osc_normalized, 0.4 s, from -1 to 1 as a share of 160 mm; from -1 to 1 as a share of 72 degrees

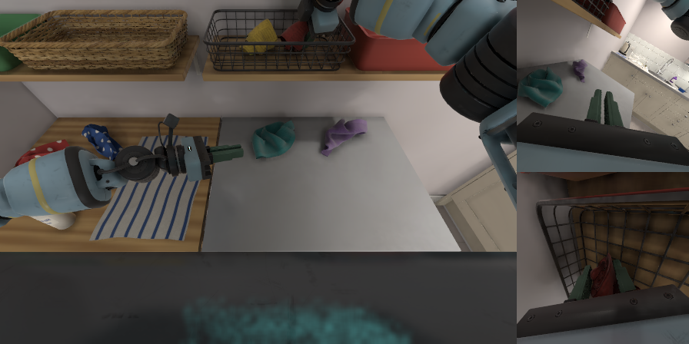R 752 -124 356, 59 15 -79, -76 -22 -61, 38. L 452 51 219, 34 -92 -17, -90 -37 23, 7. Base. Head 0 54. Camera 129 0 578, 59 0 -81, 0 -100 0

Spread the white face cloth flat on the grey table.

[0.035, 0.007, 0.024, -0.001, 0.001, 0.004, 0.10, 0.000, 0.000, 0.000, 0.000, 0.000, 0.000, 0.84, 0.000, 0.000, 0.000, 0.000, 0.000]
